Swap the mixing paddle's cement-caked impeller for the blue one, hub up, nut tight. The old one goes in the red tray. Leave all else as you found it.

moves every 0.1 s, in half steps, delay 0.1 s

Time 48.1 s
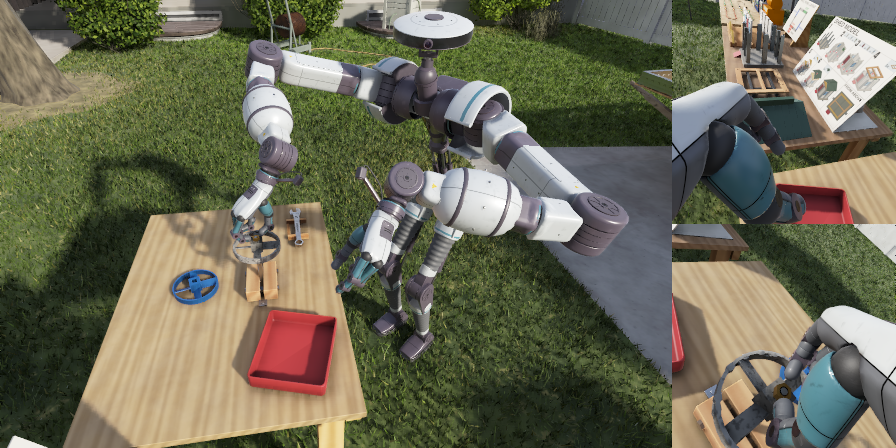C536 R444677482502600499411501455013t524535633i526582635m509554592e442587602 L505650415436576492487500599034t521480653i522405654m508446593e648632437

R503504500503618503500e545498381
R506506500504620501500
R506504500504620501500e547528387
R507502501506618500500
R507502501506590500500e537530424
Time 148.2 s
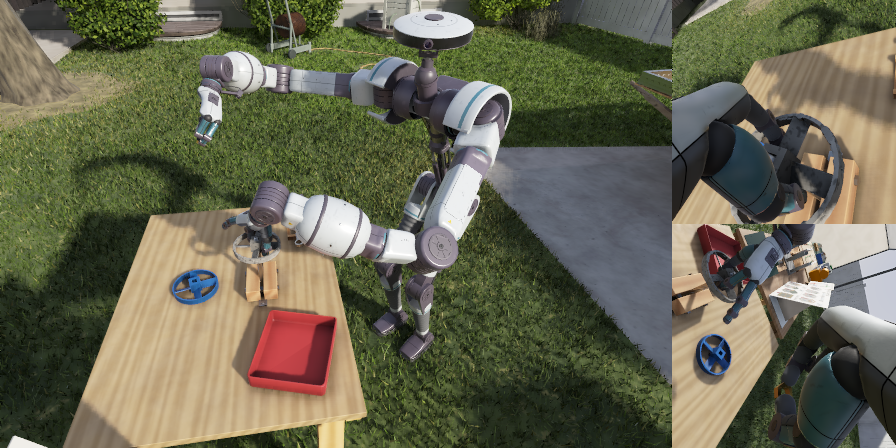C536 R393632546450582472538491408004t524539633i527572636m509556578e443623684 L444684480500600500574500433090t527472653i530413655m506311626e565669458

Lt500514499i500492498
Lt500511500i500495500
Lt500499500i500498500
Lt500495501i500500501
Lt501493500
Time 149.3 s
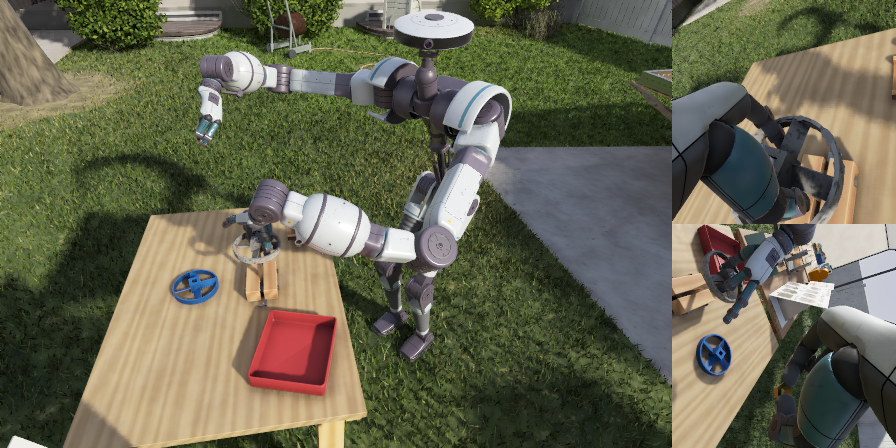C536 R393632546450582472538491408004t524539633i527572636m509556578e443623684 L444685480500600500571500429101t527480654i529405655m506311626e564669459

L491508495500520500500t500501500
L493508496500518500500t500499500
L497506497500514500500
L498504499500508500500
hold
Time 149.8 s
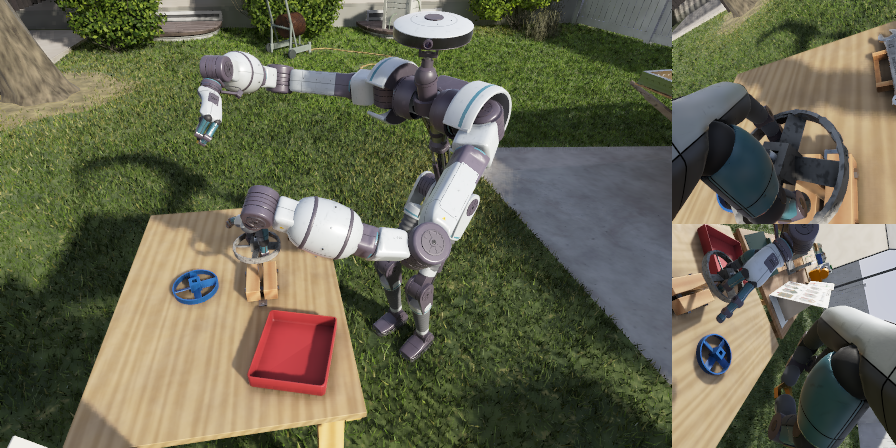C536 R393632546450582472538491408004t524539633i527572636m509556578e443623684 L442686479500600500562500421101t527479654i529405655m506311626e560667460

hold
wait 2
Lt501484501i501509501
Li502508502
Lt500484500i501509501
Lt499480498i500511499
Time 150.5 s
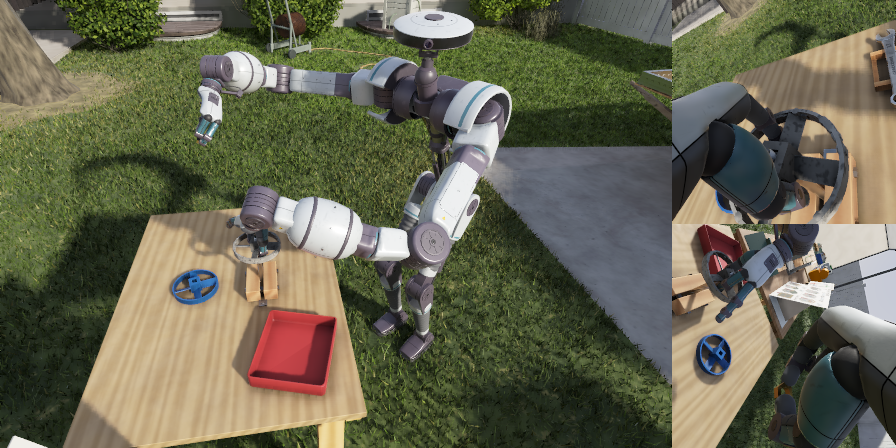C536 R394632546450582472538491408004t524539633i527572636m509556578e443623684 L443686479500600500562500421088t528470655i531412656m506311626e560667460

Lt499478497i500513498
Lt499480497
hold
Li500508499
hold
Li500507499
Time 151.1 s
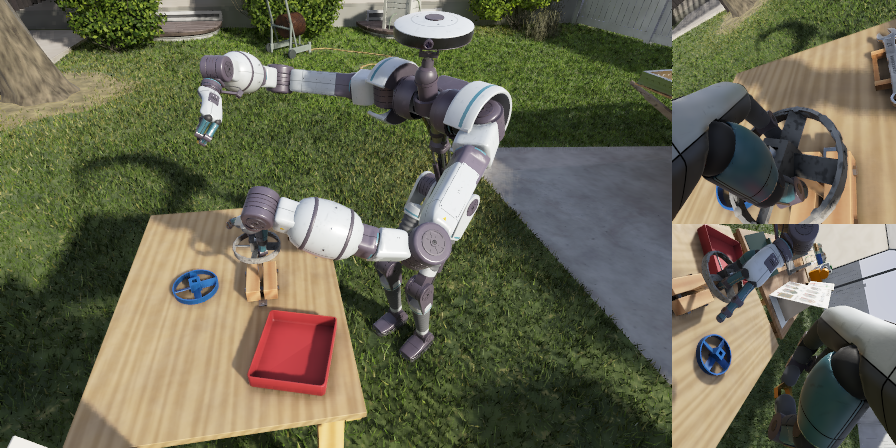C536 R394632546450582472538492408004t524539633i527572636m509556578e443623684 L443686478500600500563500422082t528466656i531416656m506311626e560667460

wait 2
L497496503500498500500
L497490503500494500500
L499486502500492500500
L499482502500492500500
hold
L497482503
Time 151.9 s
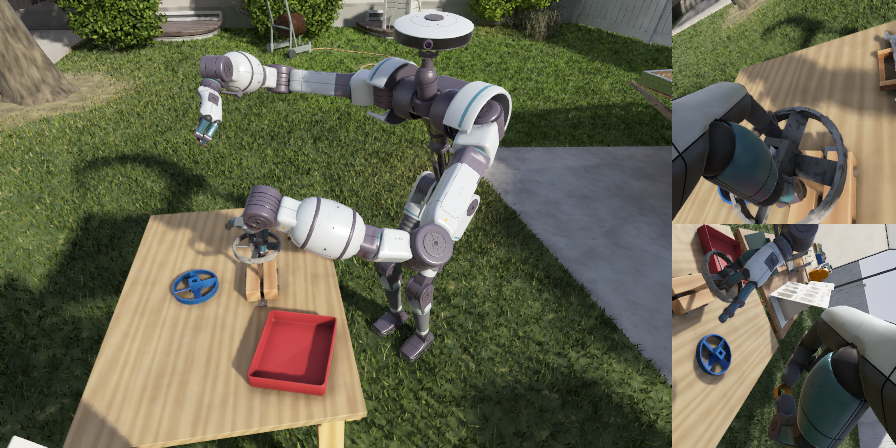C536 R393632546450582472538491408004t524539633i527572636m509556578e443623685 L443686478501600499567499426081t527465656i532415656m506311626e562668459

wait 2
L497480503
L497476503
L499474502
L499472502
hold
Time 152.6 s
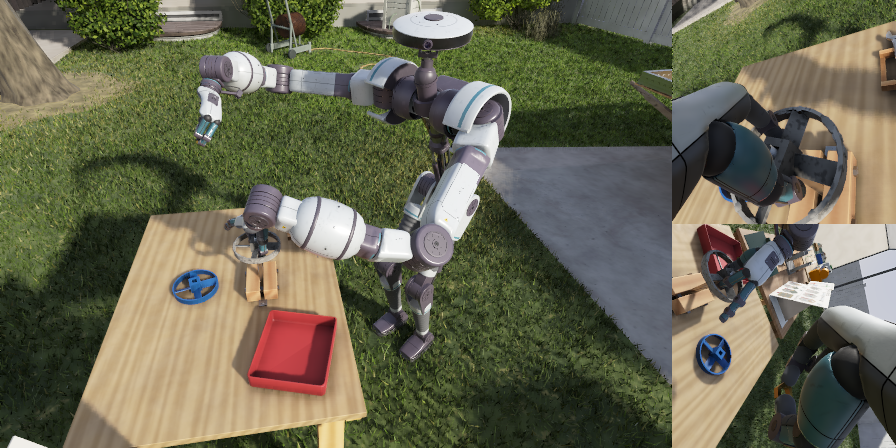C536 R393632546450582472538491408004t524539633i527572636m509556578e443623684 L443685478501600499567498426081t526464656i532413657m506311626e562667459

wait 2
L498480506
L496486507503502503500
L495490509
L494494510502504501500
hold
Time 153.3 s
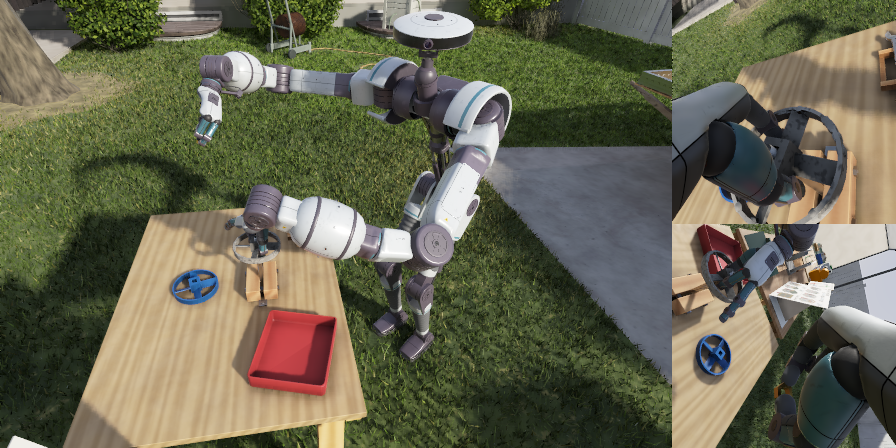C536 R394632545450582472538492408004t524539633i527572636m509556578e443623684 L443686478501600499567499425081t526464656i531413657m506311626e562667459

L493494508502502501500
hold
hold
Rt501508497i501491495 Lt499505499i500498500
Lt499508498i500497500
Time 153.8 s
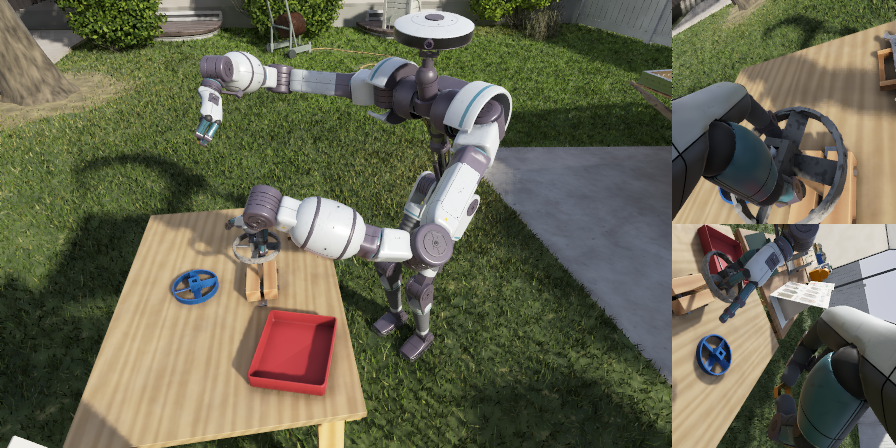C536 R394632546450582472538492408005t524539633i527572636m509556578e443623684 L443686478501600500566499425084t526467656i531414657m506311626e561668460

Li500495500
Lt500504498
Lt500503498i500501500
Lt500503498
Lt500504498
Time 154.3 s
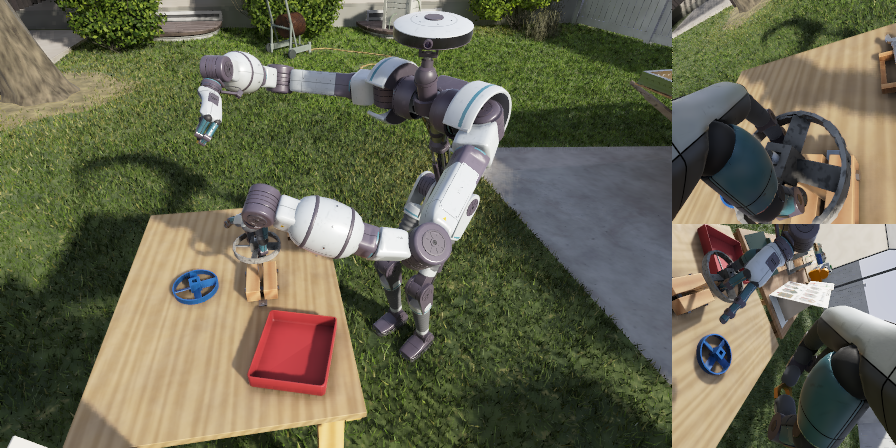C536 R393632546450582472538491408005t524539633i527572636m509556578e443623685 L442685479500600500566500425093t526475653i531411657m506311626e561667460

hold
Li500499499
hold
Li499498499
Li499498499
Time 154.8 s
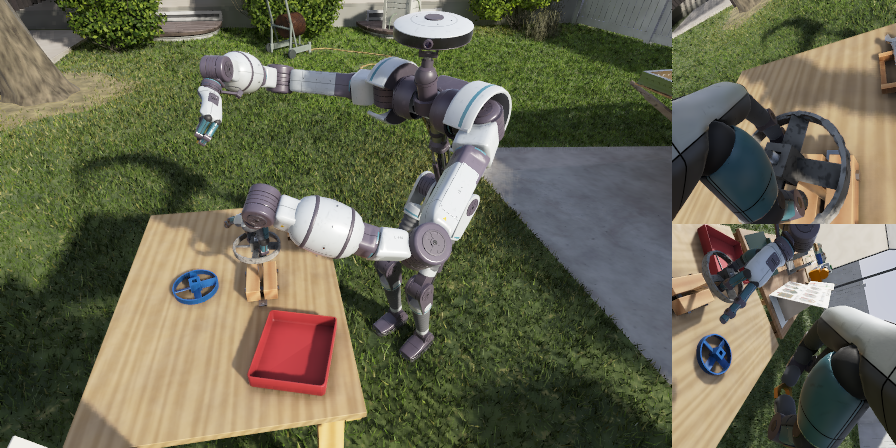C536 R393632546450582472538491408005t524539633i527572636m509556578e443623684 L443685479500600500566500425097t526478652i530410655m506311626e561667460

Li499498499
Lt500492504i500509501
Lt500492503i501517496
Lt500489502i500518496
Lt501484500i500517495
Lt500483499i499517494
Lt501478498
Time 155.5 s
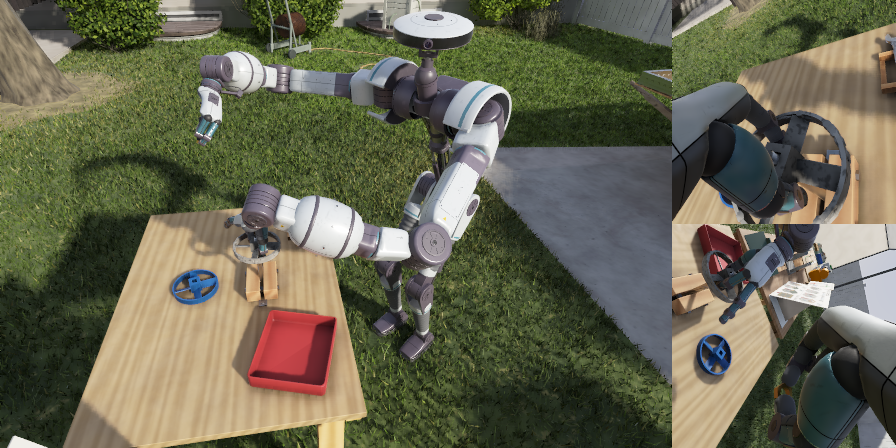C536 R393632546450582472538491408005t524539633i527572636m509556578e443623684 L442685479500600500566499425086t526471656i532419654m506311626e561667460

Lt501477496
hold
Lt501479496i499519494
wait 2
L500496500502498501500
L500492500502494501500
L500490500502492501500
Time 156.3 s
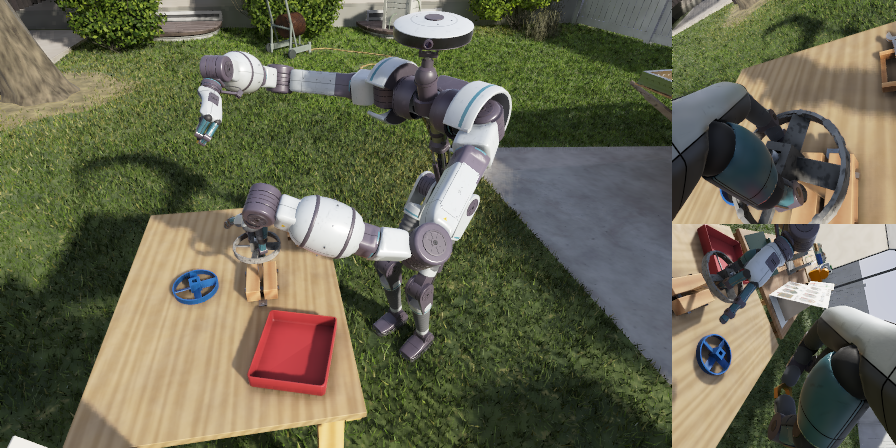C536 R393632546450582472538491408005t524539633i527572636m509556578e443623684 L443685479500600499568499427084t525469656i533418654m506311626e562668459

L500488500503492500500
L500488500502494501500
hold
L500488500502500501500
hold
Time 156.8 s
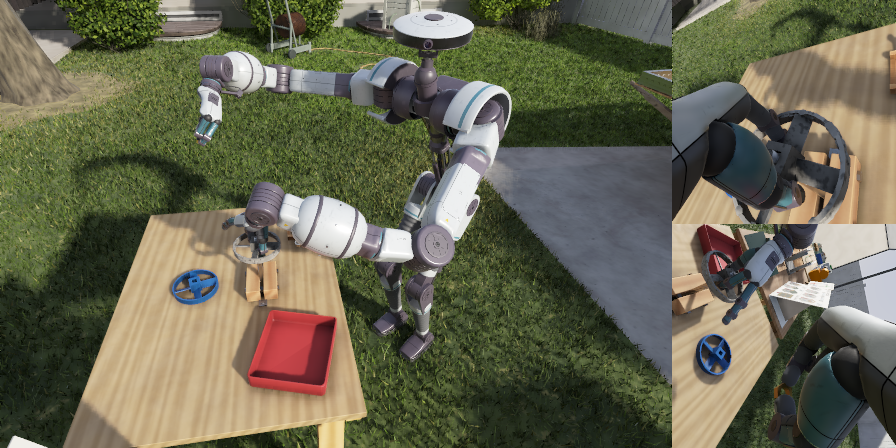C536 R393632546450582472538491408005t524539633i527572636m509556578e443623684 L443685479500600499571499429083t524468656i534418654m506311626e563668459

hold
L499482502
L500478500
hold
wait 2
Rt500509496
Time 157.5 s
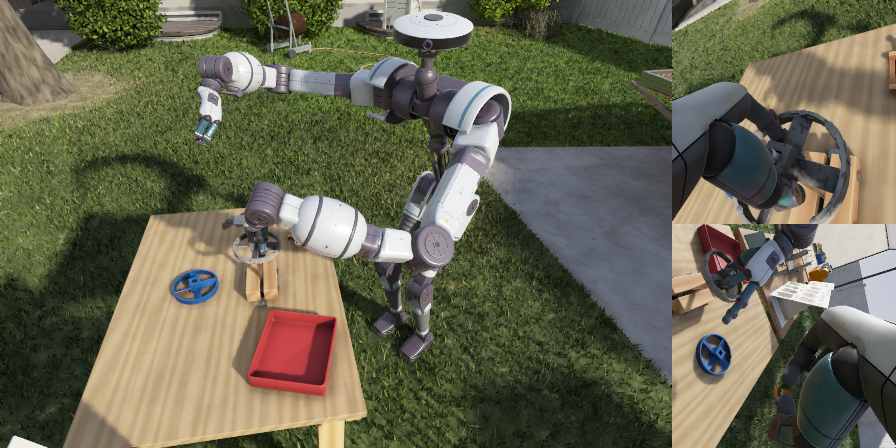C536 R393632546450582472538491408005t524539633i527572636m509556578e443623684 L443685479500600499571499429083t524468656i534417655m506311626e563668459

hold
L499476502
L499472502
L500470500
hold
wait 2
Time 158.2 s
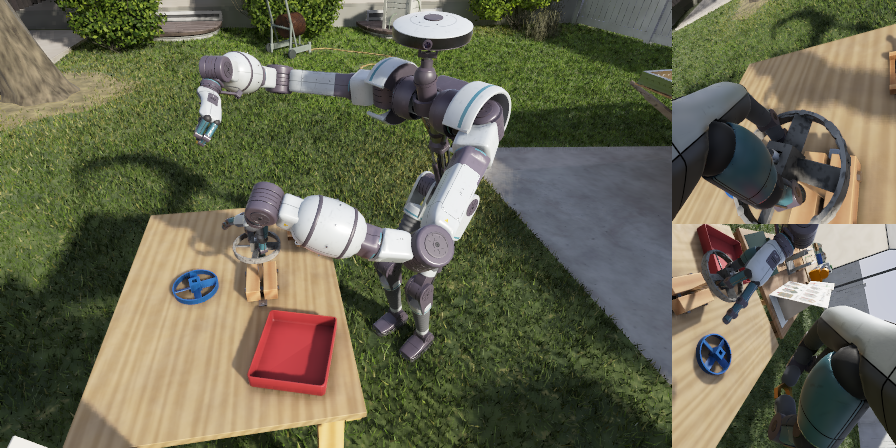C536 R393632546450582472538491408005t524539633i527572636m509556578e443623684 L443685478500600499571499429084t525468656i534417655m506311626e563668459

L499468502
L499464502
hold
hold
hold
hold
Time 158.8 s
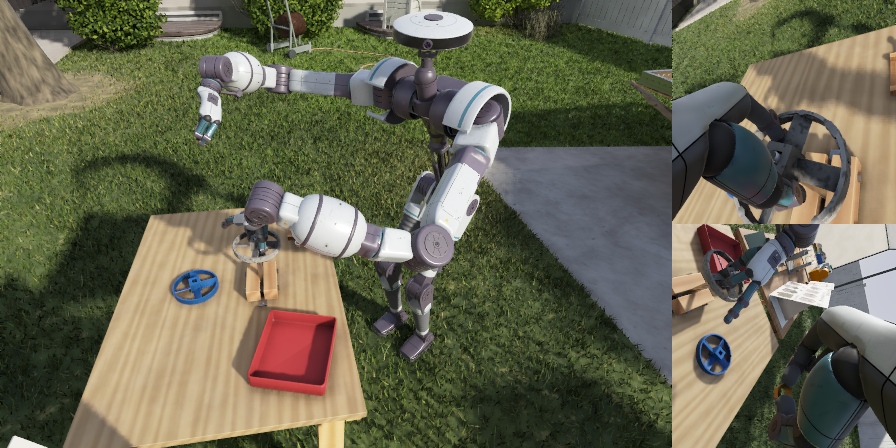C536 R393633545450582472538491408005t524539633i527572636m509556578e443623684 L443684478500600499571499429084t525469656i534417655m506311626e562668459

L502466501
L502460501502498501500
L500456500502496501500
L500454500502496501500
L500454500502496501500
L502456501
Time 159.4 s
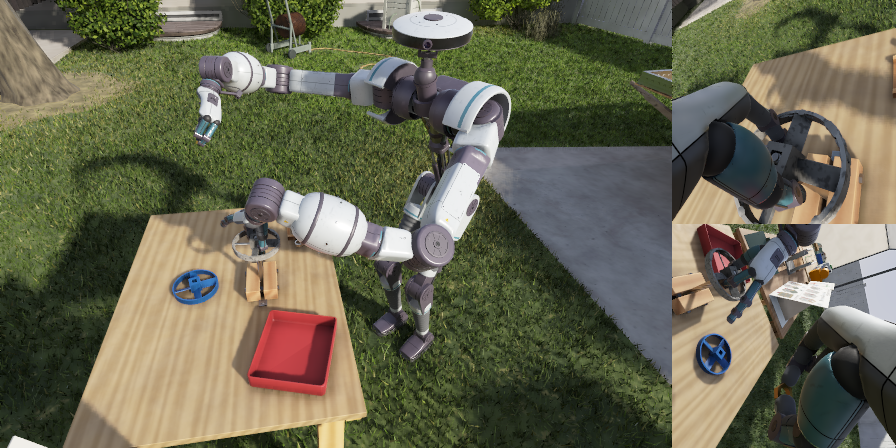C536 R393633546450582472538491408005t524539633i527572636m509556578e443623684 L443681478500600500573500431084t525468656i534417655m506311626e563667458

L502444501
Le492480493
L499456502
hold
hold
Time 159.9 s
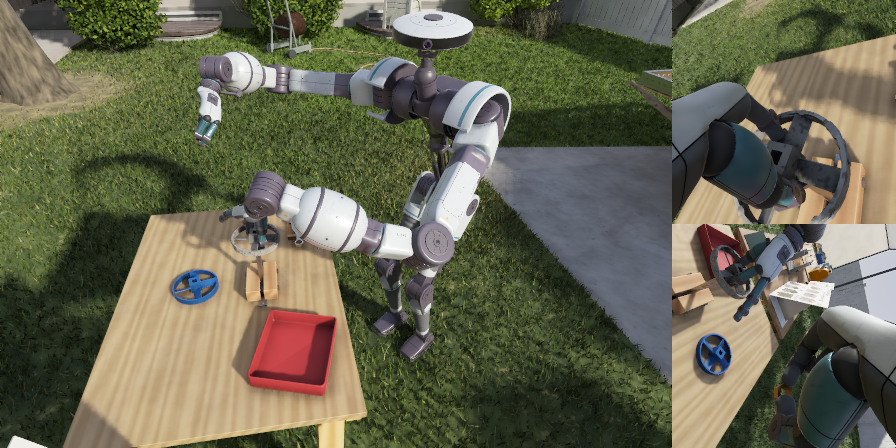C536 R393633546450582472538491408005t524539633i527572636m509556578e443623684 L443677478500600500573500432084t525468656i534417655m506311626e562665458

L502464501
L502458501
L500454500
L500456500e494482495
L502460501e497484495
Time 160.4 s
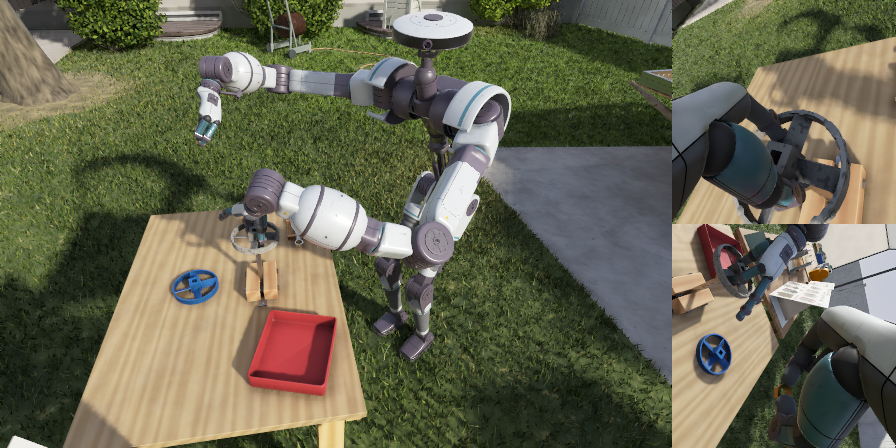C536 R393632546450582472538491408005t524539633i527572636m509556578e443623684 L443670478499600500573501432082t523468656i533419654m506311626e561663457

Le501498498
L498502499500500497500
hold
hold
L502484501
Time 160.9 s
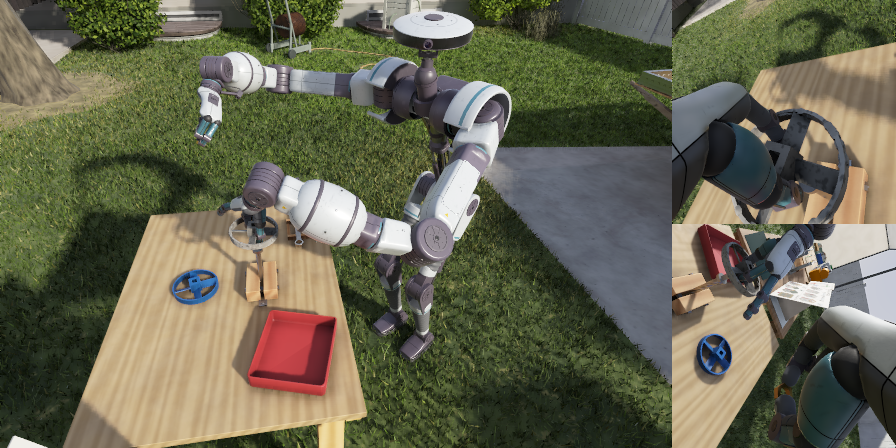C536 R393633546450582472538492408005t524539633i527572636m509556578e443623684 L443671478500600500573500432082t523467656i533419654m506311626e560662457

L502470501
L504454495500498500500
L507452485500496500500
L516462466500494500500
L525478450500490500500e533494481
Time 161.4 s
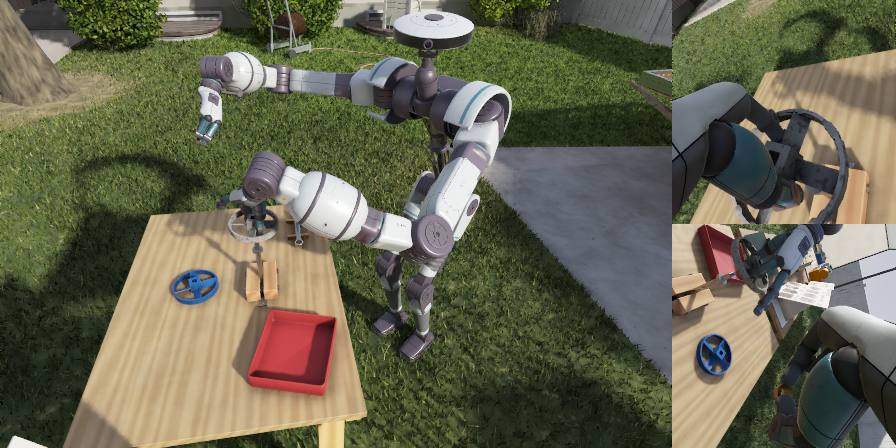C536 R393633546450582472538491408005t524539633i527572636m509556578e443623684 L444663476500600500575500433082t523467656i533419654m506311626e560658456

L532490435500488500500e547500477
L535494430500486500500e551498475
L536500428500486500500e552500476
L536506428500484500500e551508481
L536516428500484500500e553512482
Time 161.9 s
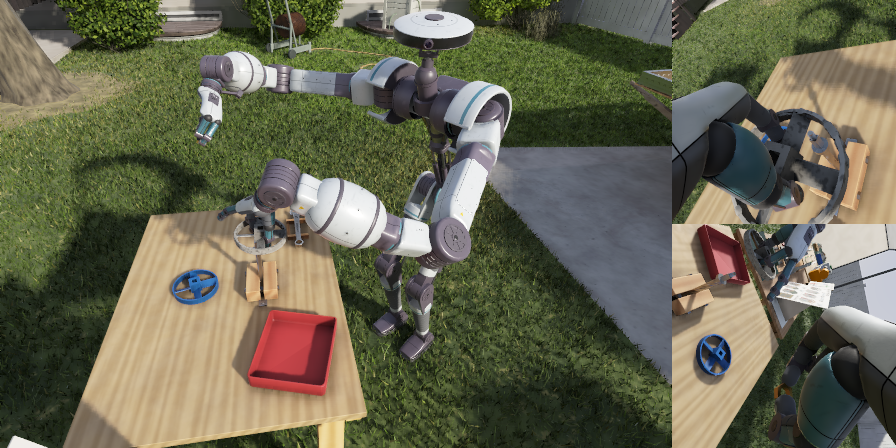C536 R393633546450582472538491408005t524539633i527572636m509556578e443623684 L454663457500600500583500444082t523467656i533419654m506311626e571658450

L533524431500484500500e551514484
L532530433498484499500e549512487
L532538435498484499500e552516489
L531542440498486499500e552518492
L531546440500486500500e549520492
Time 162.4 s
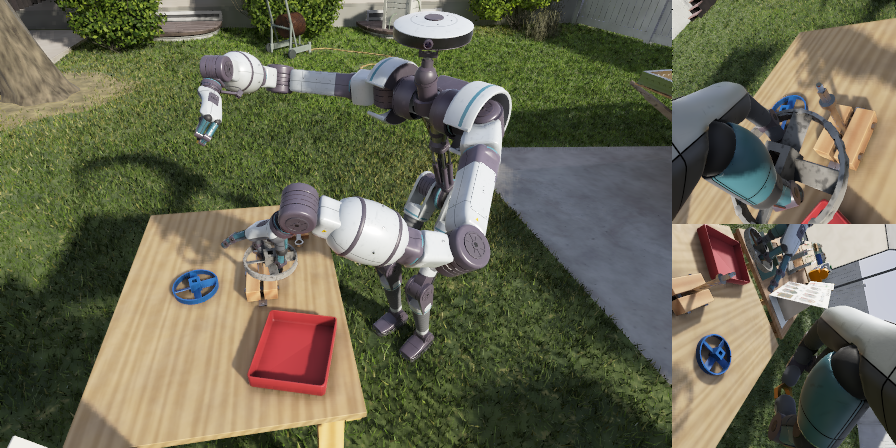C536 R393633546450582472538491408005t524539633i527572636m509556578e443623684 L462672441500600500590500456082t523467656i533419654m506311626e583661447

L530546441500486500500e546518495
L530548441500484500500e544518496
L529546443500486500500e544516498
L529550443498486499500e541516499
L526548446498486499500e536518502
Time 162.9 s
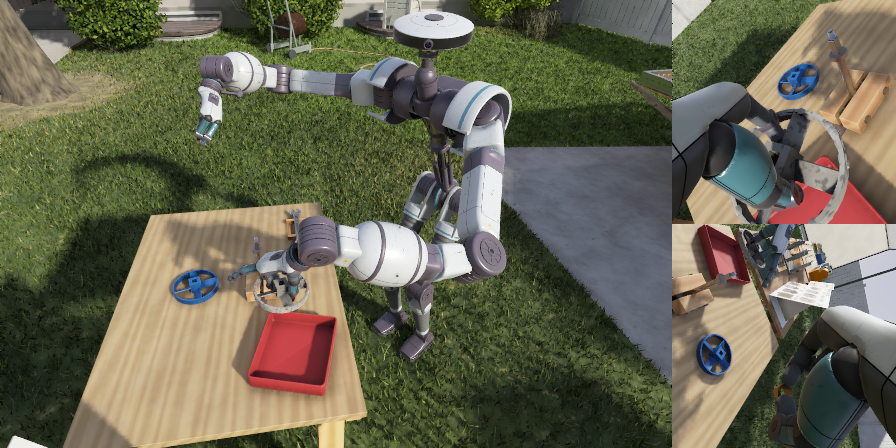C536 R393632546450582472538491408005t524539633i527572636m509556578e443623684 L468683427500600500594500466082t523467656i533419654m506311626e593665446

L526552451500486500500e534520500
L522552456500486500500e531520503
L520552462500486500500e529518504
L515550468498488499500e525518508
L513550476498490499500e522518506
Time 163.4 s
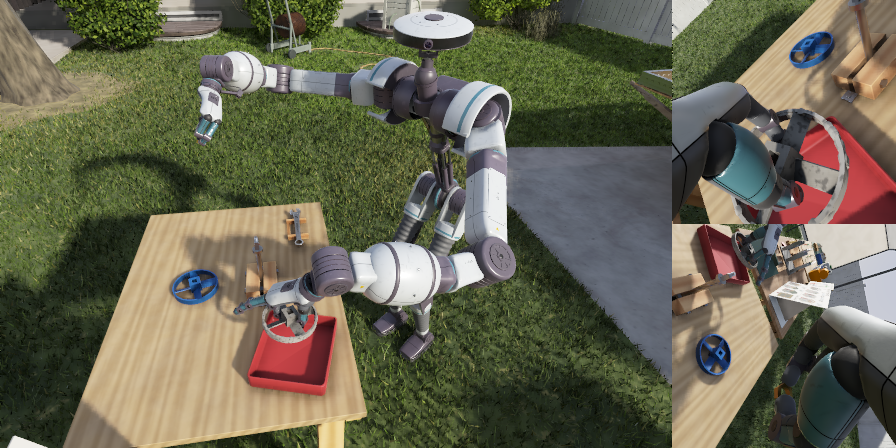C536 R393632546450582472538491408005t524539633i527572636m509556578e443623684 L474698416500600500598500479082t523467656i533419654m506311626e599670446

L507538482500492500500e516514506
L506528490500494500500e515510505
L502512494e509506505
Le504502501
hold
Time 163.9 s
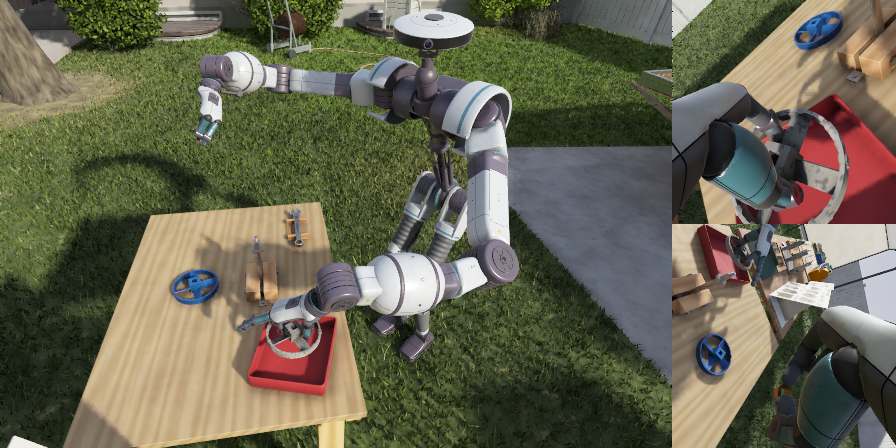C536 R393632546450582472538491408005t524539633i527572636m509556578e443623684 L475703414500600500598500482082t523467656i533419654m506311626e601672447

Rt500509495i502492496
hold
L500506500
L499524502
L497542503
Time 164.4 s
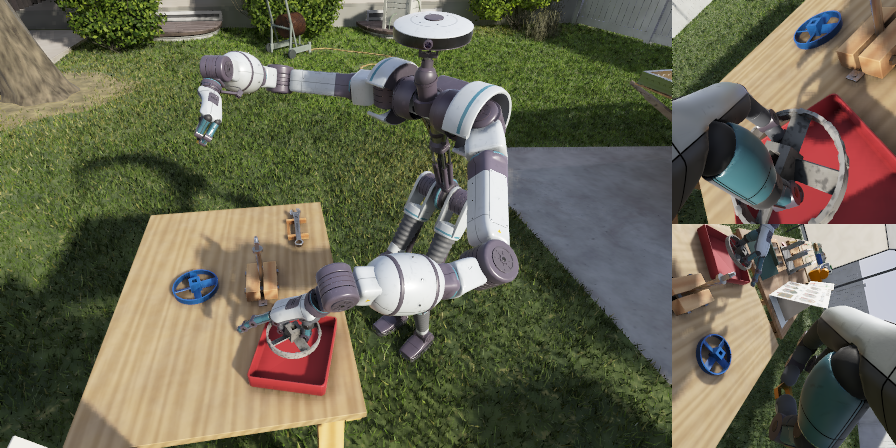C536 R393632546450582472538491408004t523539633i528572636m509556578e443623684 L475705414500600500598500482082t523467656i533419654m506311626e601673447

L496552502e501520511
L497548500e502518510
L498538499e503514508
L500526500e502510507
L500520500e503508505
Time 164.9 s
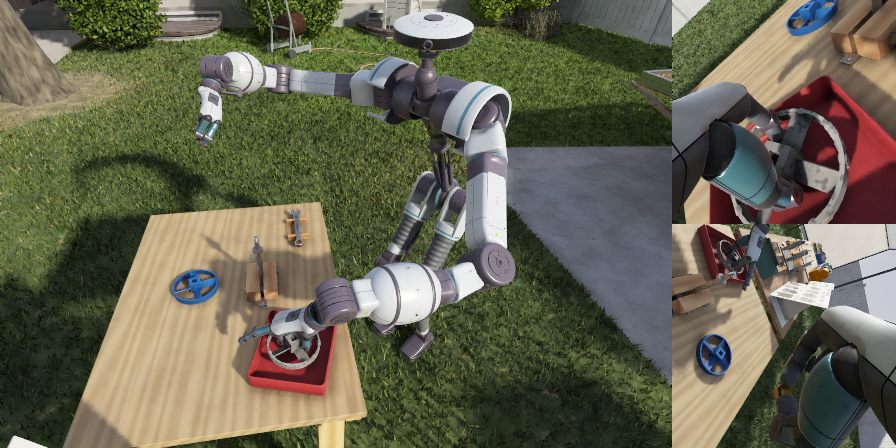C536 R393632546450582472538491408004t523539632i528572636m509556578e443623684 L474716414500600500598500482082t523467656i533419654m506311626e601677450

L500514500e502506504
Le503504503
Le503502503
hold
hold
L500502500
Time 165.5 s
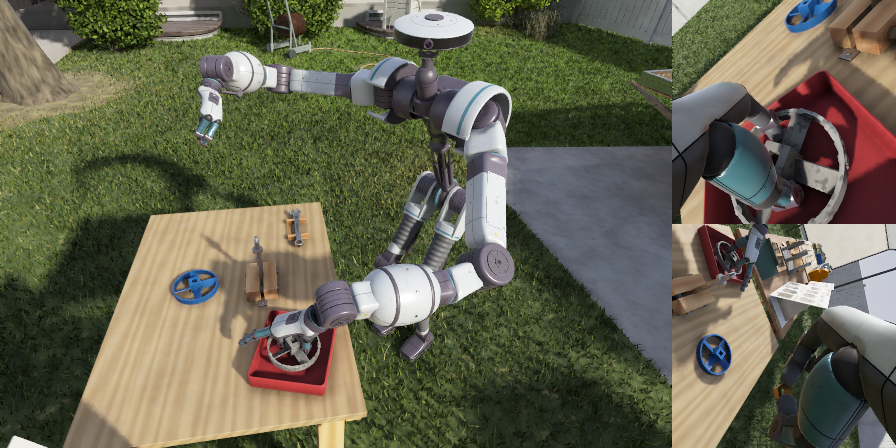C536 R394632546450582472538491408004t523539632i528572636m509556578e443623684 L474717414500600500598500482082t523467656i533419654m506311626e601677450

L500500500
hold
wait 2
Lt500508498i500497500
Li500496500
Li500495500
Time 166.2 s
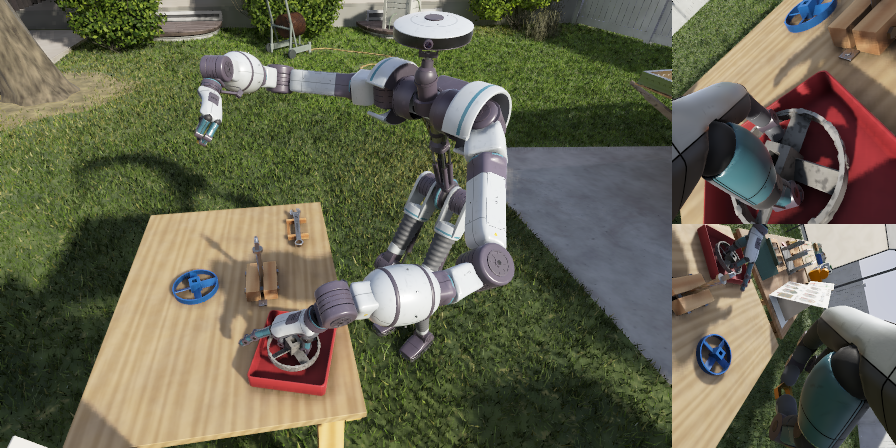C536 R393632546450582472538491408004t523539632i528572636m509556578e443623684 L474717414500600500598500482087t522472655i533418654m506311626e601677450

L500516500t501505499i501496500
L502496501t500503499i501500500
L502514501t500503498i500505499e503500500
Lt500504498i499510499
L500496500t500504498i499511499
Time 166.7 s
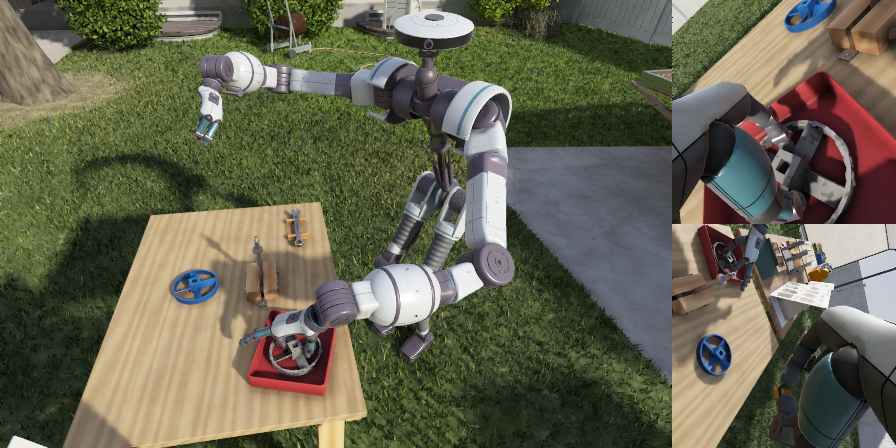C536 R394632546450582472538491408004t523539632i528572636m509556578e443623684 L474718414500600500598499482095t522479652i534416654m506311626e601677450

Rt502509497 Lt500502498i498510499
L501512498t500498498i498508499
L500498500t501494498i498504500
Lt501493498i499499500
Lt501492498i500496500
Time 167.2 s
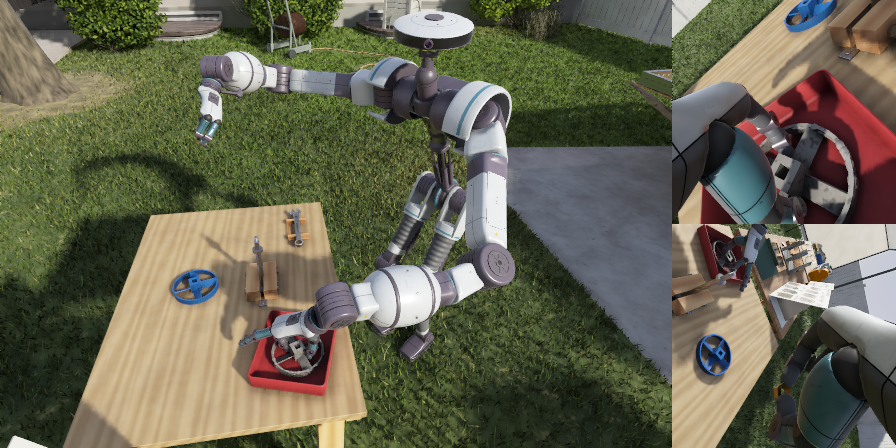C536 R394632546450582472538491408004t524539633i528572636m509556578e443623684 L475717414500600500598500482095t522482651i532421655m506311626e601677450

Lt501492497i502493499
Lt502498504i501490499
Lt503496506i500490500
Lt504496505
L500520500t500505502i498501501
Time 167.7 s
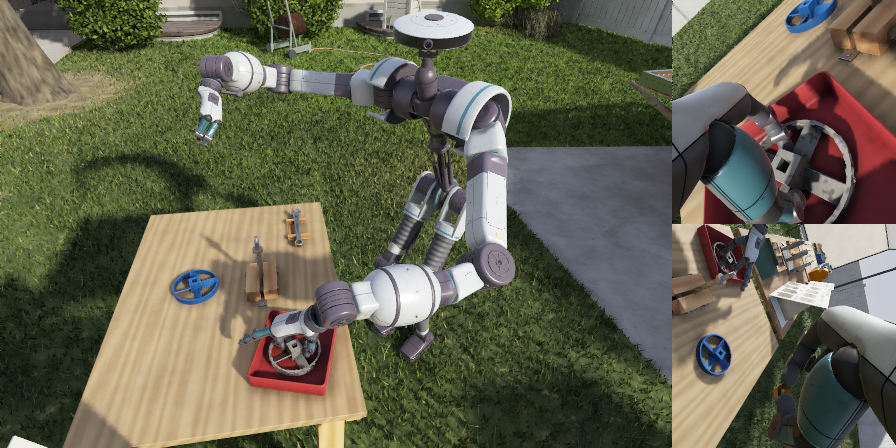C536 R393632546450582472538491408004t524539633i528572636m509556578e443623684 L474716414500600500598500482097t524476654i533407654m506311626e601677450

L500520500t499512499i499506500
Lt497515498i499506500
Lt499514498
L503512497i500503500
Lt499502500i499504501
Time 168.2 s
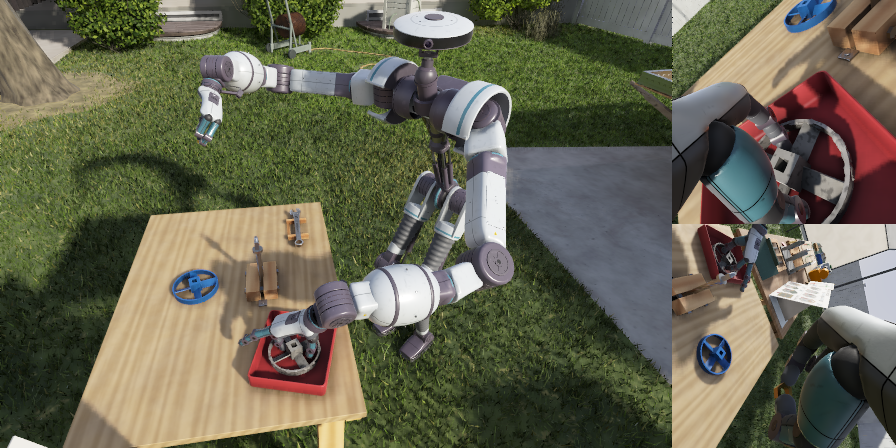C536 R393632546450582472538491408004t524539633i528572636m509556578e443623685 L474718415500600500598500482107t524489653i532411655m506311626e601677450

Lt499496501i499506501
Lt499494501i499508501
Li499508499
Li499508498
Lt500498500i500502498
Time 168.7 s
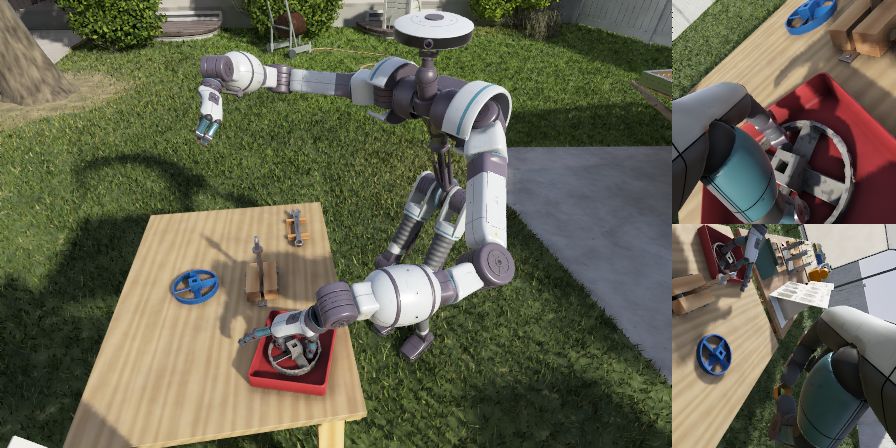C536 R393632546450582472538491408004t524539633i528572636m509556578e443623685 L474717415499600501598501482101t523485653i531415656m506311626e601677450

L503510497i501497499
L500498497t501503501i502493499
L496482499t502502501i502491499
L496458499t503502501i501493500
L499438502t500499500i499499501
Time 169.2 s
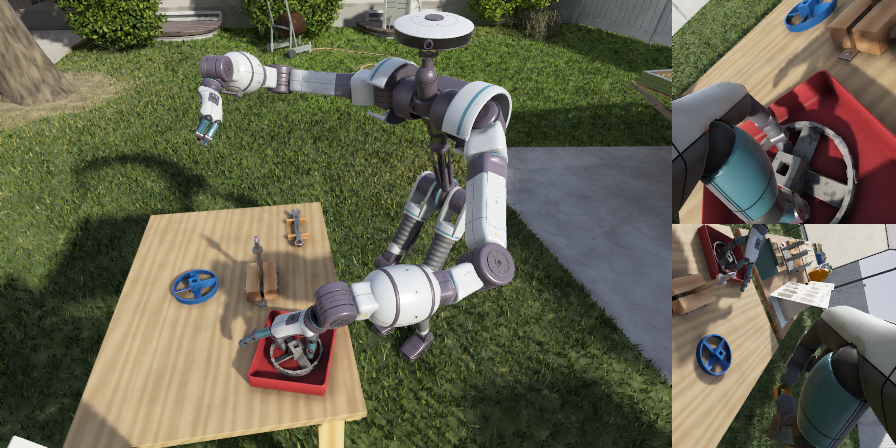C536 R393632546450582472538491408004t524539633i528572636m509556578e443623684 L474716414500600500598500482105t524486654i533409654m506311626e600676449

L502428501t498498499i497503501
L500426500i497504500
L500440500
L500458500
L500482500i500501500
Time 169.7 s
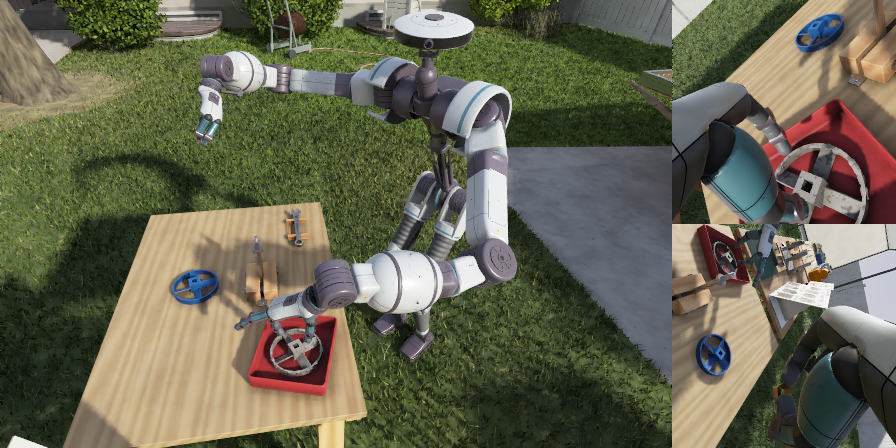C536 R393632546450582472538491408004t524539633i528572636m509556578e443623684 L474699414500600500598500482102t523483653i530411654m506311626e600670447

hold
L500500500
hold
Lt499495500i499500500m500504505
L499490502500498500500t498495500i493494501m499567530
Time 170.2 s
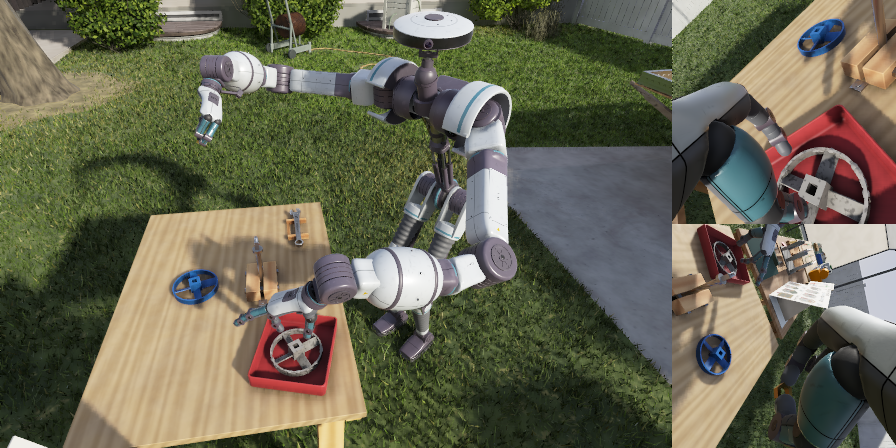C536 R393632546450582472538491408004t524539633i528572636m509556578e443623684 L474697414500600500598500482100t523483653i530412654m506312627e599670446

L495474503t498497500i493493501m501620505
L481452513503488503500t499499500i495494500m503621459e495484493
L462440528506476508500i497498499
L442440545511462512500m502519464
L429448557512454516500
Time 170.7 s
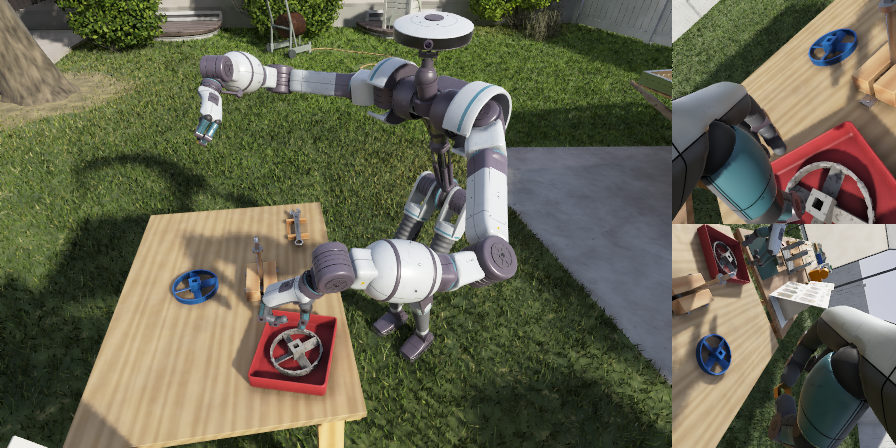C536 R394632546450582472538491408004t524539633i528572636m509556578e443623684 L469688418497600503600503493034t521479653i522405655m508445602e597668446

L422454562512450516500m500501497
L420460565512448516500m500501497
L418464567512448516500m500501497
L417470568513448519500m500500497
L415476567511448518500
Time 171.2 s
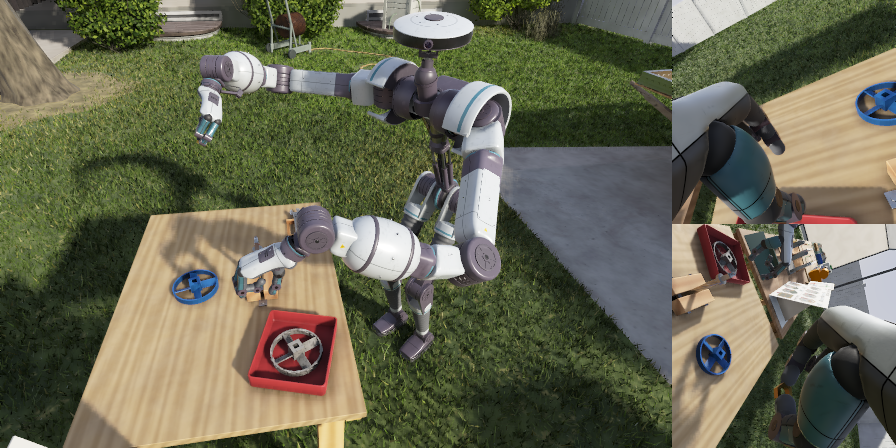C536 R393632546450582472538491408004t524539633i528572636m509556578e443623684 L449677434480598509592515537033t521479653i522405654m509447596e586673451

L416482570512448516500
L413488573512446516500m500499498
L412494574511446518500
L410502573510446516500
L412506574511448515500e401522581
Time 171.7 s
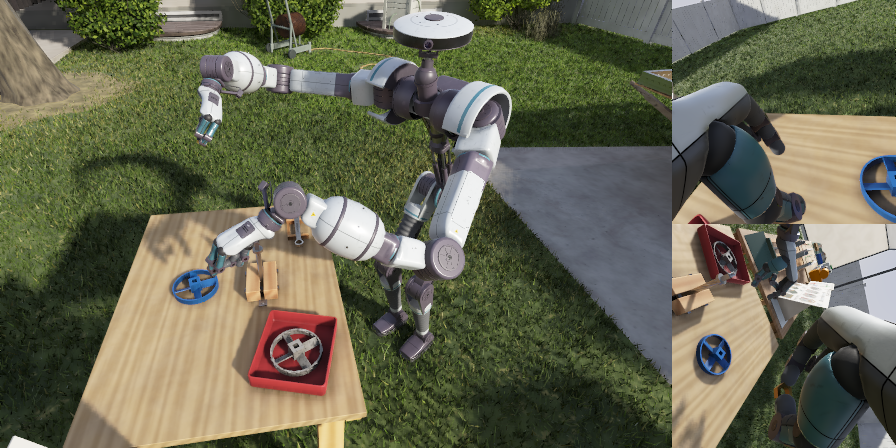C536 R393632546450582472537492408004t524539633i528572636m509556578e443623684 L426672451462592507563520575034t521479653i522405654m509445593e564682466

L412514574512446516500e401516589
L413522573512444516500e402514598
L417540571512442516500e404514607
L424558566512440516500e411514611
L436576558511440518500e426510603
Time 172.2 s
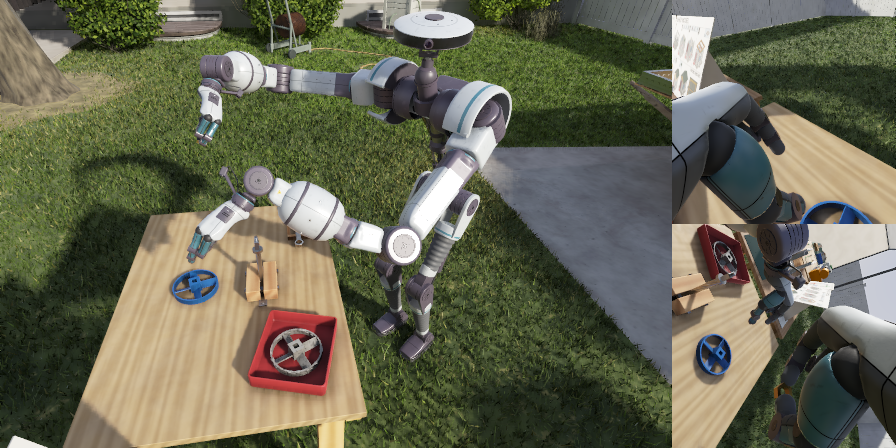C536 R393632546450582472537492408004t524539633i528572636m509556578e443623684 L405677467447585497519515597034t521479653i522405654m509445593e541685490

L450594549511444518500e443494575
L466606534511446515500e456480544
L477604520511450515500e459466526
L490590512509458511500e466470518
L495564506508470509500e475474510
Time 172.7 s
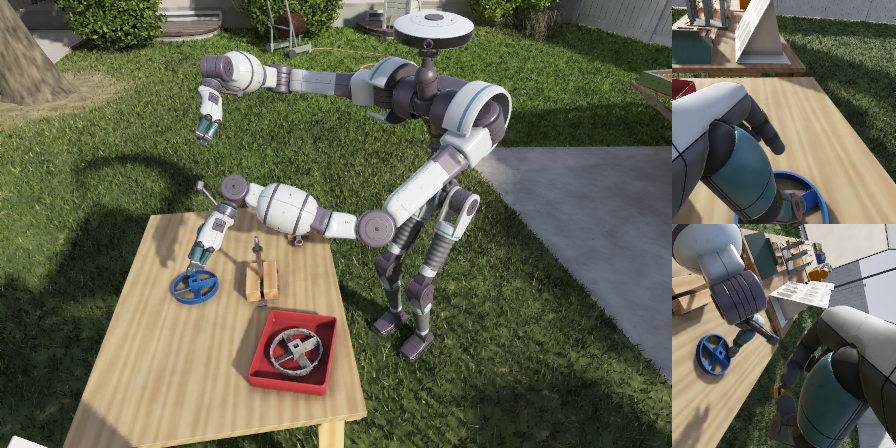C536 R393632546450582472538492408004t524539633i528572636m509556578e443623684 L394702476440577478469503595034t521479653i522405654m509445593e530681502

L500536503505482504500e485482505
L500516500e493490502
hold
L500502500501500498500
L500498500
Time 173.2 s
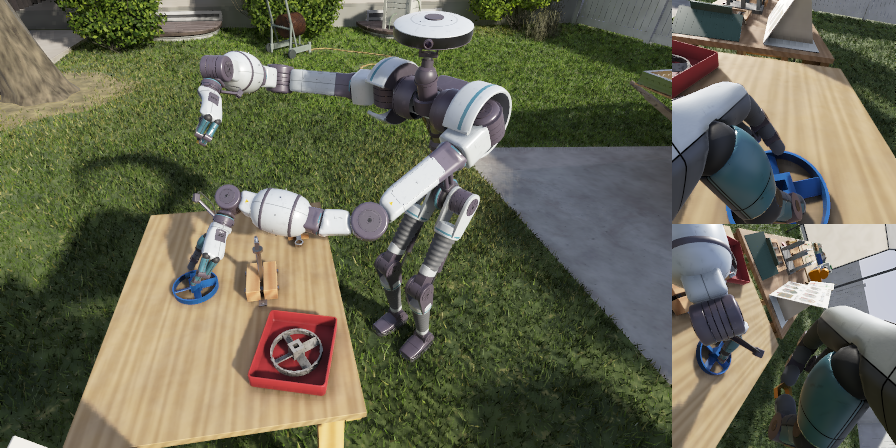C536 R394632546450582472538491408004t524539633i528572636m509556578e443623684 L393707476441577475461500592034t521479653i522405654m509445593e528678503

L500504500t500498500i500501500
L502520501502498501500t500495500i500504500e498496496
L500538503502494501500e497490495
L502542501t500499500i500500501e494486492
L502540501t501493499i501506500m500500499e497488492
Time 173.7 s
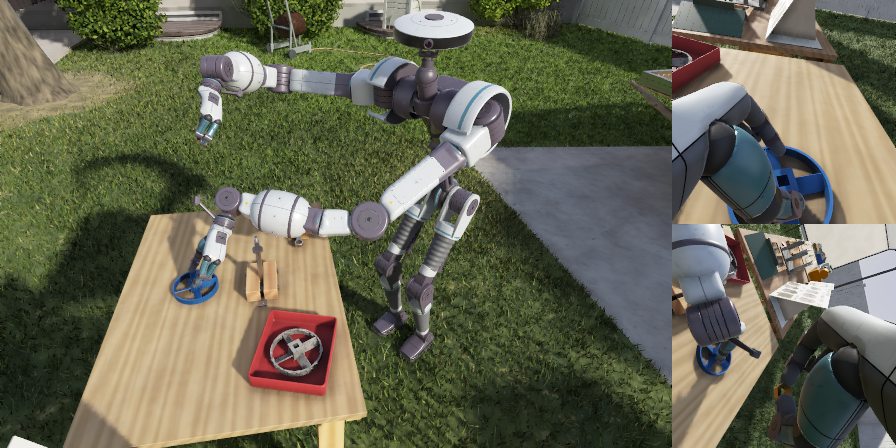C536 R394632546450582472538491408004t524539633i528572636m509556578e443623684 L393712477441576474459500591028t521475653i522408654m509445593e527677502

L501522498t500499500i500501500m500500501e499492492
Lt500495499i500506499m500501500
L500500500t500502500i500499500m500500501
hold
L500500500i500499500
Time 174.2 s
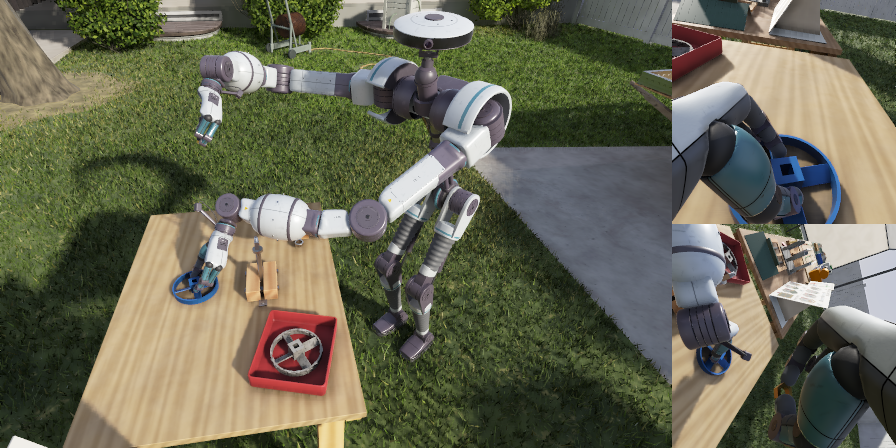C536 R393632546450582472538491408004t524539633i528572636m509556578e443623684 L393716477441576474459499591024t522473653i522410655m509446593e527676501

Lt500497500i500503500
Li500504500
Lt499496500i500504500
Rt502509496 Lt499497500i500504500
Lt500497500i501504500
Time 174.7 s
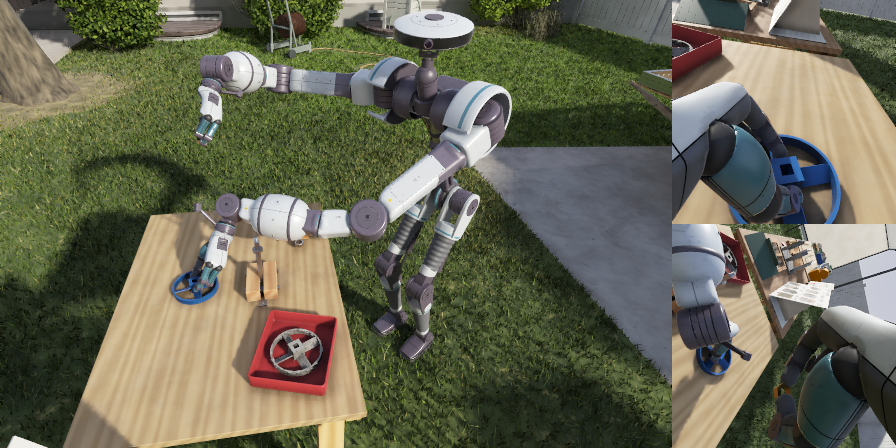C536 R393632546450582472538491408004t524539633i528572636m509556578e443623684 L394716477441577474459499591019t521470653i522414655m509446593e527676501

Lt500497500i500504500
Lt500497500i500504500
Lt500501500i499500500
Lt501493498i501507498m500500498
Lt501485496i502515496m500501496
Lt502480495i503520494
Lm500500496
